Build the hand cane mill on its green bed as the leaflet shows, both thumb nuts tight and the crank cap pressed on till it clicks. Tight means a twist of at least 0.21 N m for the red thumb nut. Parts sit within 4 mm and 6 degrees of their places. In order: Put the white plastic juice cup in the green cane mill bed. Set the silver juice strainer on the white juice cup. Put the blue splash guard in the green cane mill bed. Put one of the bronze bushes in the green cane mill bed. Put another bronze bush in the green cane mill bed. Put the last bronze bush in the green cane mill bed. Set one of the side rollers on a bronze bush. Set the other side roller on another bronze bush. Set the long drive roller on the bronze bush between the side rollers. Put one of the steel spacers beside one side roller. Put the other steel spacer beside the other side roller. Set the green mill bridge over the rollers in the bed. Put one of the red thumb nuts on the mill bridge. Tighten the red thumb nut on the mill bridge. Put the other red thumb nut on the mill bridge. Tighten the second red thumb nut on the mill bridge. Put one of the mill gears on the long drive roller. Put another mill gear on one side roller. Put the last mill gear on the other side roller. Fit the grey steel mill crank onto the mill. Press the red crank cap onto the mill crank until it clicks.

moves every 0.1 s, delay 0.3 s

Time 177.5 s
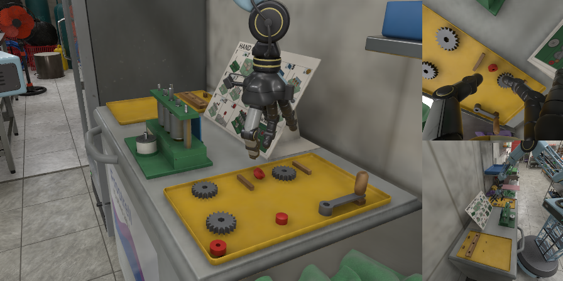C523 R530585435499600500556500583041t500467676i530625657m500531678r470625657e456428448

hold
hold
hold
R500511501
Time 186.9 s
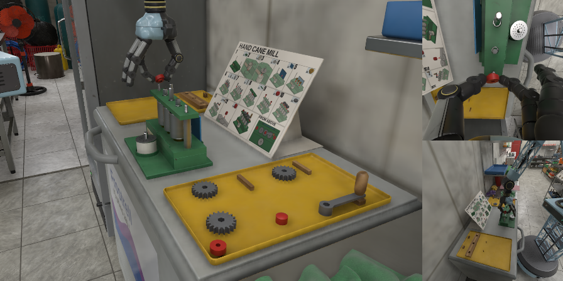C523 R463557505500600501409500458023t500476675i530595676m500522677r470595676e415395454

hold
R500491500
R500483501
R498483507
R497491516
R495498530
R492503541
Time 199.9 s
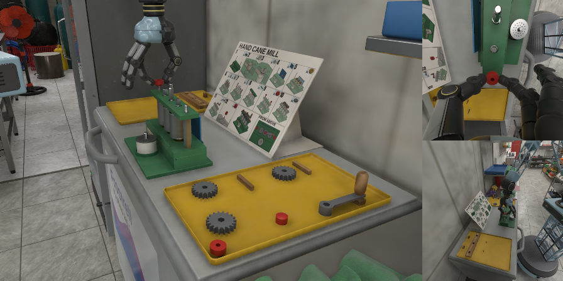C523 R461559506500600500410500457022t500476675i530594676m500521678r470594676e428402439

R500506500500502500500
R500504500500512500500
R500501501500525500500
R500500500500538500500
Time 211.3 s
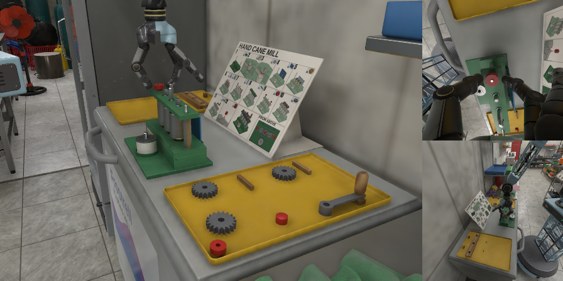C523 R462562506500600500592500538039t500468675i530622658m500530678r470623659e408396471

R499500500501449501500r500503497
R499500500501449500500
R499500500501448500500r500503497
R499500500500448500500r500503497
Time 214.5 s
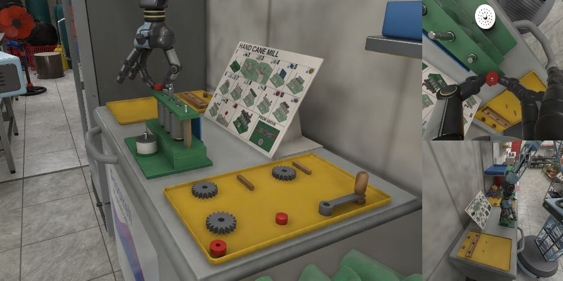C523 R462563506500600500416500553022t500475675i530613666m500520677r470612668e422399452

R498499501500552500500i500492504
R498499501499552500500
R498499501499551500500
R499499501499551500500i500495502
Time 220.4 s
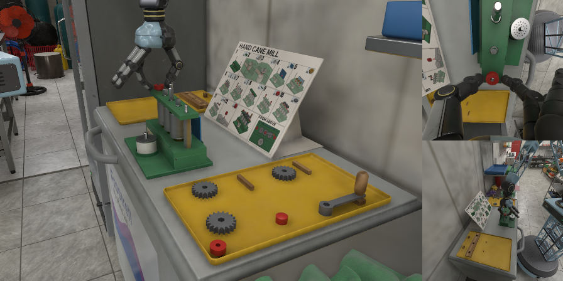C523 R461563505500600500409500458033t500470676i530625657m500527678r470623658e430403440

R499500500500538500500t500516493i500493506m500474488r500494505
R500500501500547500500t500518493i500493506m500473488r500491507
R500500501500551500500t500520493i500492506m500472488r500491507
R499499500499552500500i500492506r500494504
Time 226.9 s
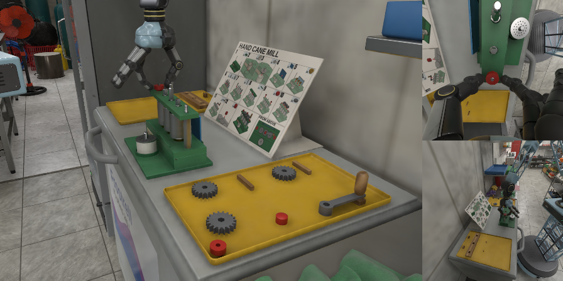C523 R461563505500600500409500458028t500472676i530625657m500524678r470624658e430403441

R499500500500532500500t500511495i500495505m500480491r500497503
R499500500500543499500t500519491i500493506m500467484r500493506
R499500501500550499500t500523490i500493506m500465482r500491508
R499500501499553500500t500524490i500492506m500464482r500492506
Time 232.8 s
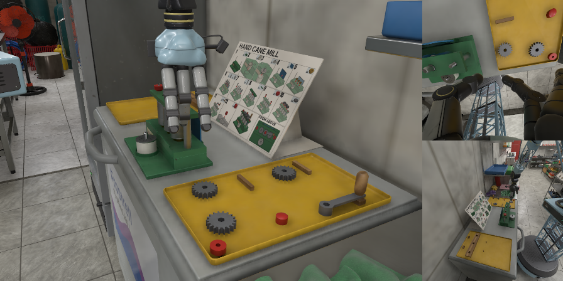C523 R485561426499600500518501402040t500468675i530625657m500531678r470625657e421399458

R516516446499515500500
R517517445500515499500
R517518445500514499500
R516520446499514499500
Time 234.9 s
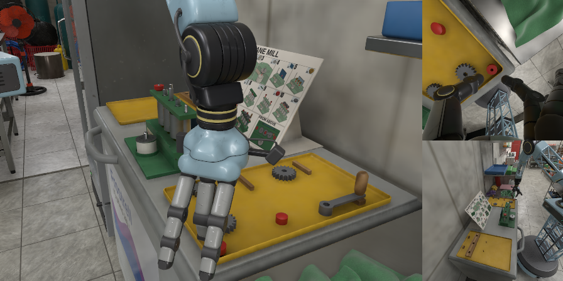C523 R503592369499600500466500406032t500471675i530625657m500527678r470625657e460433427

Rt500503501m500499502
Rt500502500i500505496m500498500r500501499
R500500500i500503497r500497503
Rt500504499i500502498m500495499r500495505
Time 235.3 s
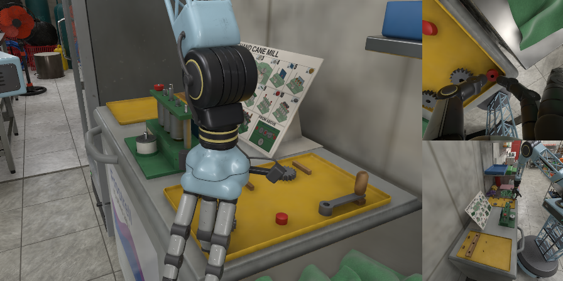C523 R503598369500600500466500406018t500477675i530619662m500518676r470623658e462436425

Ri500500499r500494505
Ri500502499r500497502
Rt500503499i500502498m500495499r500499501
Rt500504499i500501499m500494498r500496503
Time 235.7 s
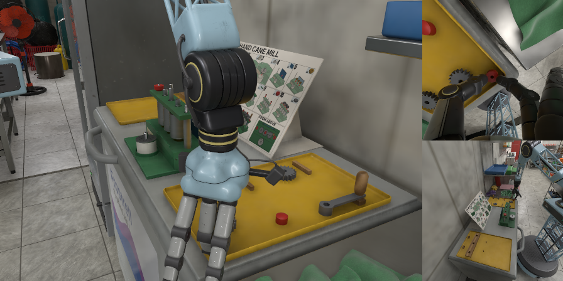C523 R503598369500600500466500406015t500479675i530618663m500517676r470621660e462436425

Rt500505499i500497502m500493498r500494504
R500501502500504500500t500505499i500493505m500492498
R501501503500508500500t500505498i500492506m500491497r500492505
R502501504500510500500t500502499i500492505m500495498r500492505
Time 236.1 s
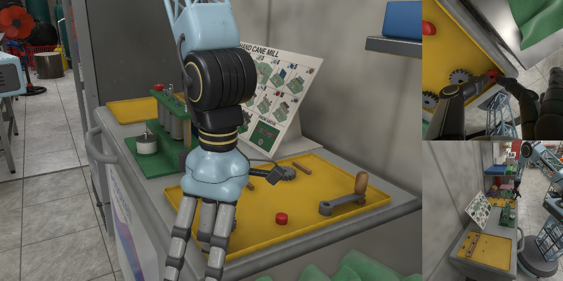C523 R503598369500600500466500406012t500480674i530618662m500516676r470616664e462436425

R502501504500511500500t500500501i500492505m500498499r500492505
R502501504500511500500t500499501i500494504m500500501r500492504
R502501505500511500500t500498501i500496502m500502501r500498501
R504502505500512500500t500497501i500501499r500504498
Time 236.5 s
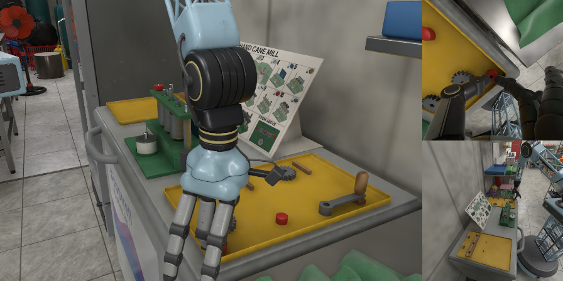C523 R503598370500600500456500410007t500483674i530609669m500514676r470607670e463437428

R505502504500512500500i500506496m500503501r500508495
R505502504500512500500i500509494r500509495
R505502504500512501500i500509494r500508495
R506501504500513501500i500507495m500502501r500507495
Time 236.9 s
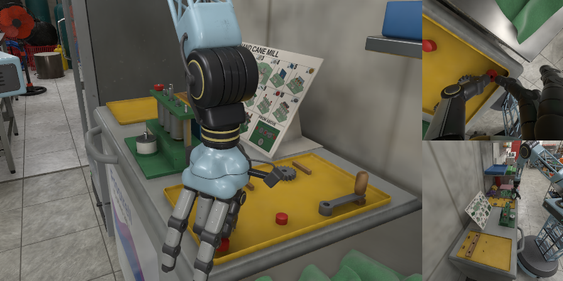C523 R504598372500600500443500418008t500483674i530604672m500515676r470604671e463438430

R507502504500513500500t500498501i500506496r500505496
R507502503500512500500i500505497r500505496
R506502503500512500500i500503497m500501501r500504497
R505502504500511500500i500502498
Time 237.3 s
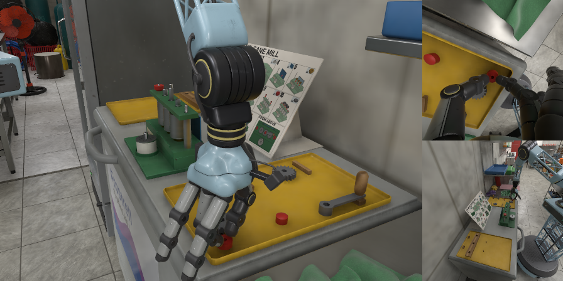C523 R507598373500600500428500431013t500481675i530615664m500517677r470615664e465441436

R504502503500509500500r500502499
R503502502500506499500r500501499
Ri500501499r500501499
Ri500501499r500501499
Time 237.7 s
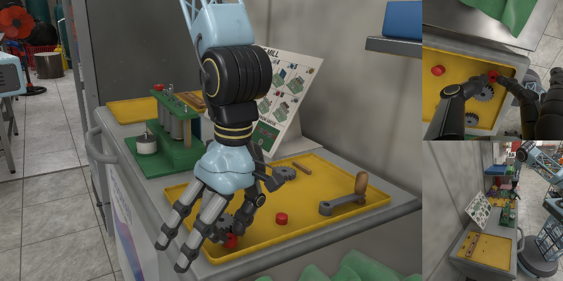C523 R509598374500600500417500444015t500480675i530620661m500518677r470620661e467443439

hold
hold
R500502501500499500500t500498500i500501500m500501500r500505496
Rt500495501i500502499m500505501r500505496
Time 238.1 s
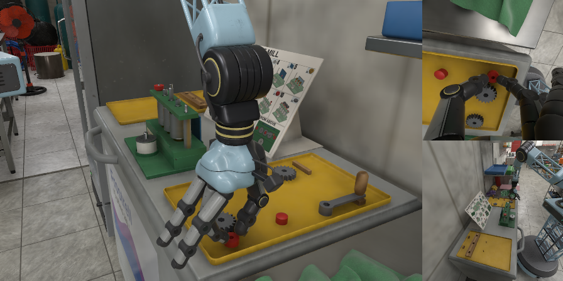C523 R510598374500600500415500447015t500480675i530621660m500518677r470619662e467443439

Rt500491500i500502498m500509501
Rt500491500i500502498m500509501r500502498
R499502500t500494500i500502498
R498504500i500505496
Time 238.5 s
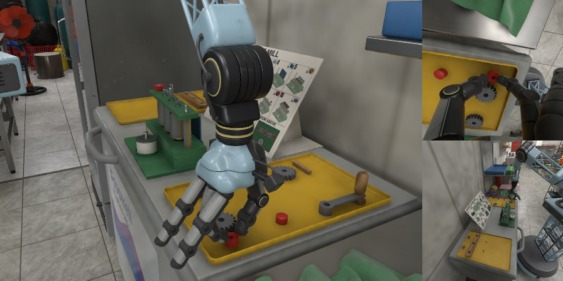C523 R510598375500600500416500446021t500477676i530623658m500521678r470623658e467443439

R498507500r500503497
R499507499i500502498
R500505500
hold
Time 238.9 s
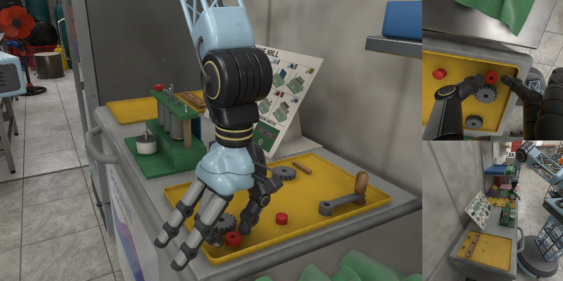C523 R509599375500600500416500446035t500470676i530624658m500528678r470622659e467444439

hold
hold
Rt500499500
hold
hold
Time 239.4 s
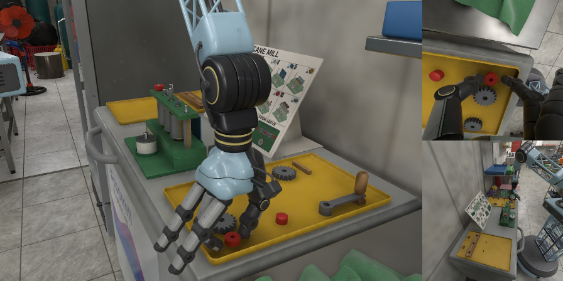C523 R509601375500600500416500446035t500470676i530625657m500528678r470622659e467444438

R500503500
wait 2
Rt500503500m500497500r500502498
R500502501t500506500m500493500
Rt500510500m500490500
R499502500500501500500t500511500m500489500
R499502500t500503499i500499501m500496498
Rt500508496i500494505m500486494r500499500
Rt500514494i500493506m500477490r500496503
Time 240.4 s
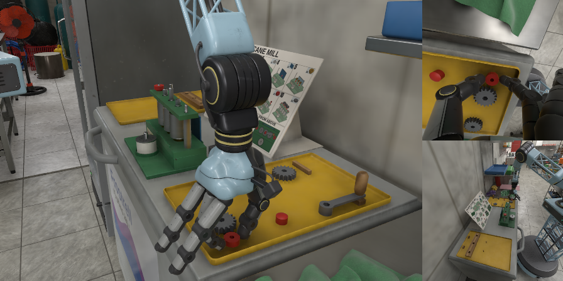C523 R509601375501600500416500446024t500475676i530625657m500522678r470621660e467444438

Rt500515494i500493506m500476490r500493505
R499502500500500501500t500516495i500492506m500475490r500495504
Ri500492506r500497502
Ri500492506r500499501
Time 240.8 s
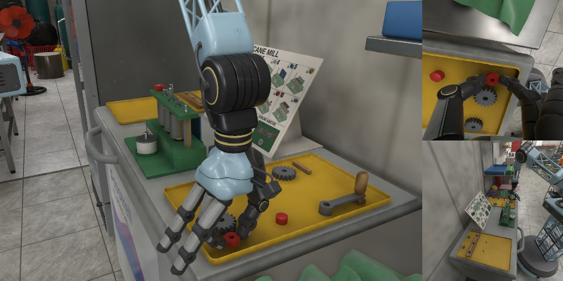C523 R509601375501600500415501447022t500476675i530619661m500521677r470615665e467444438

R499500500t500516494i500492505
R499492500i500492505r500497501
R500483501500499500500r500498501
R499477503500496500500i500494503r500497502
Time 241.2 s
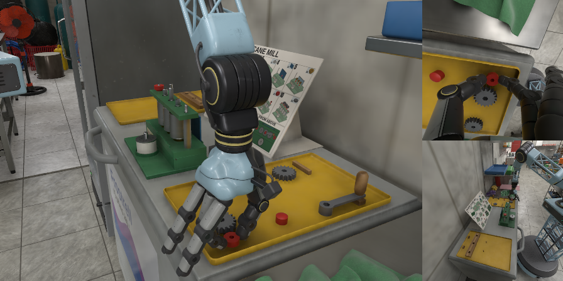C523 R509601375500600500415500447022t500476675i530610669m500521677r470609669e468444438

R498478506500491500500r500494503
R497480513500481501500i500496502r500496502
R495480520500471501500i500496502r500498501
R493481525500464500500r500496502
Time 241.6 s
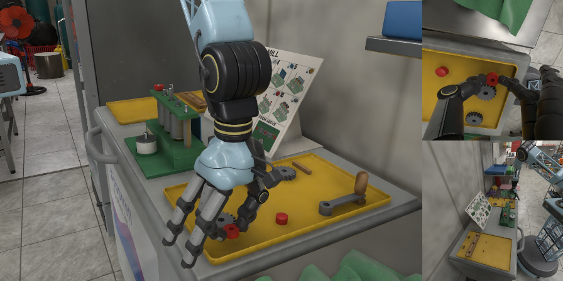C523 R509594375500600500418500443022t500476675i530602673m500521677r470606671e464438440

R493483526500461500500
R493485527501459501500
R493485528501459501500i500498500r500498501
R492485528501459500500
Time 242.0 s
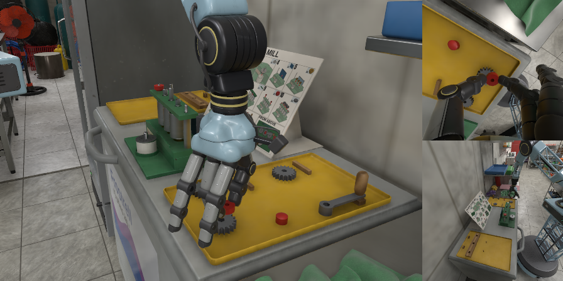C523 R507586384500600500450500414022t500476675i530597675m500521677r470600674e456428441

R493486527501459500500
R493487527501460500500
R493487527500460500500
R492486527500459500500
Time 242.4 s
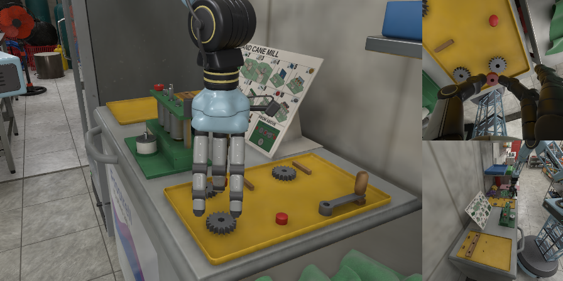C523 R504580396500600500508500400022t500476675i530595676m500521677r470598675e448418440

R492485528501459501500
R493486527501459501500
R493487527501459500500
R492487528501459500500
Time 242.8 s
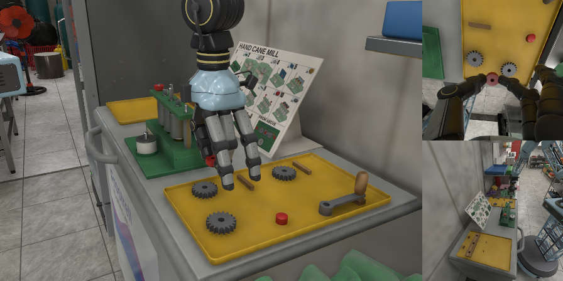C523 R501574407500600500564499423022t500476675i530595676m500521677r470598675e440410439

R493486527500460500500
R493486527500460501500
R493486528501459501500
R493486527501459500500
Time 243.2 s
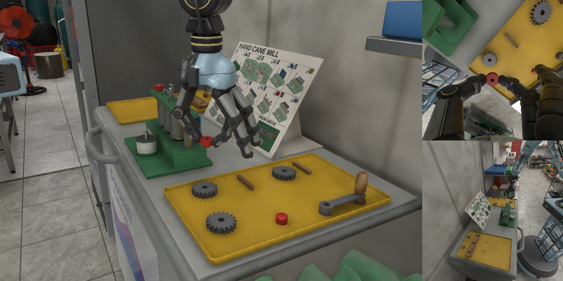C523 R498569418500600500594500466022t500476675i530595676m500521677r470598675e434406438

R493486527501459500500
R492487527500459500500
R492487528500459500500
R493487528501459500500
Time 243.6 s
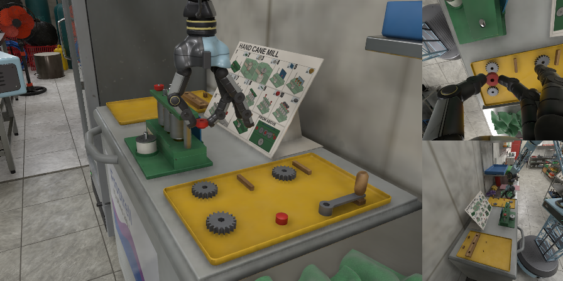C523 R495563429500600500597500526022t500476675i530595676m500521677r470598675e427401437

R493489527501460501500
R493492526501461501500
R494495525500463500500
R495500519500472500500
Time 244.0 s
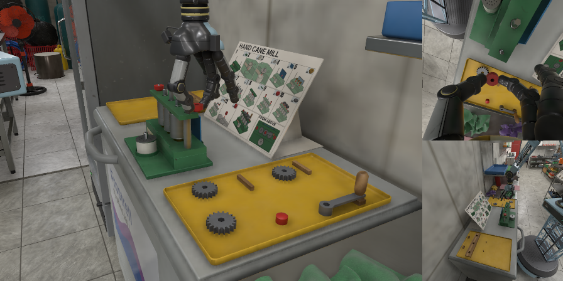C523 R492557441500600500564500577022t500476675i530595676m500521677r470598675e421397435

R496505513501482500500
R498505506501491500500
hold
hold
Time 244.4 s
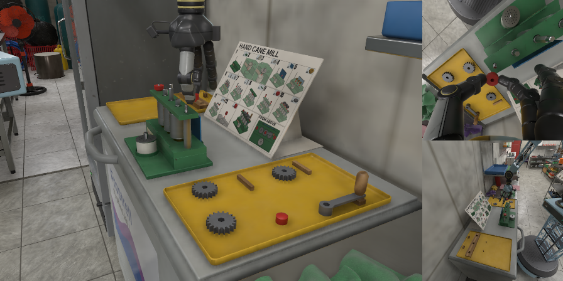C523 R490556452500600500514500599022t500476675i530595676m500521677r470598675e420396434

hold
hold
hold
hold
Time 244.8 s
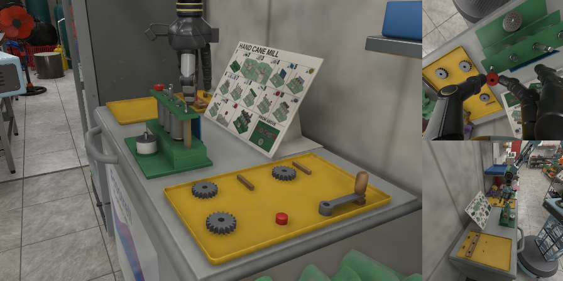C523 R489557453500600500509500600022t500476675i530595676m500521677r470598675e420396434

R493501500
R488502500
R489503500
R495504500
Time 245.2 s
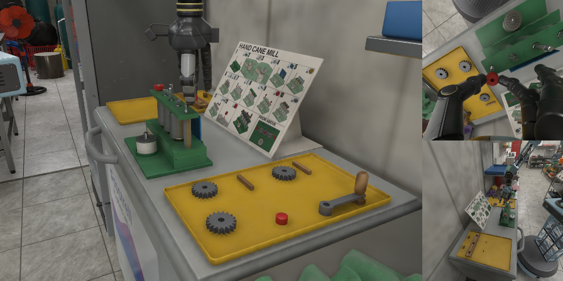C523 R488557453500600500509500600022t500476675i530595676m500521677r470598675e420396434

R500505500
R501504500
R500502500
hold
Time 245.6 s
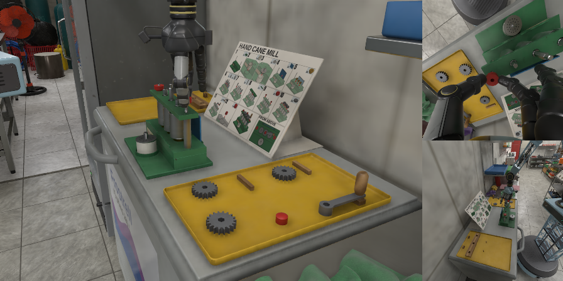C523 R486558453500600500509500600022t500476675i530595676m500521677r470598675e419396434

hold
R500504500t500517494i500499501m500474489r500499500
R500507500m500473488
R500508500r500498500
R500506500499502500500r500498501
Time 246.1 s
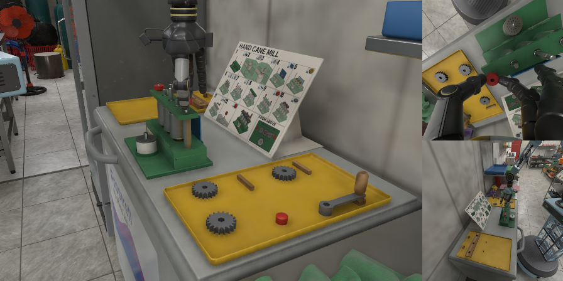C523 R486559453500600500509500600022t500476675i530595676m500521677r470598675e420397435

R500504500499512500500
R500502501499525500500
R501500500500539500500
R501500500500548500500
